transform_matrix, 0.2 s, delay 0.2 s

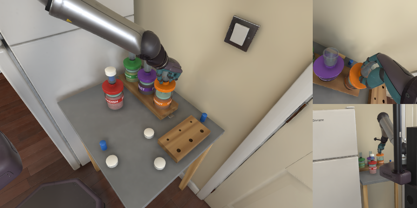R 659 -214 173, 6 9 -99, 94 -35 2, 22, tips 15 28 124, 24 64 125, 6 66 125, -10 42 56, -22 42 51. Camera 171 -468 630, 58 34 -74, 57 -82 7
matrix: 0.342 0.938 0.058 0.659 0.934 -0.346 0.087 -0.214 0.102 0.024 -0.995 0.173; gripper: 0.022; thumb: 0.015 0.028 0.124; index: 0.024 0.064 0.125; middle: 0.006 0.066 0.125; ring: -0.010 0.042 0.056; little: -0.022 0.042 0.051

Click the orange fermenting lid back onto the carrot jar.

matrix: 0.341 0.938 0.066 0.658 0.934 -0.346 0.087 -0.214 0.104 0.032 -0.994 0.168; gripper: 0.007; thumb: 0.019 0.060 0.111; index: 0.022 0.048 0.119; middle: 0.006 0.049 0.118; ring: -0.011 0.042 0.056; little: -0.021 0.041 0.052
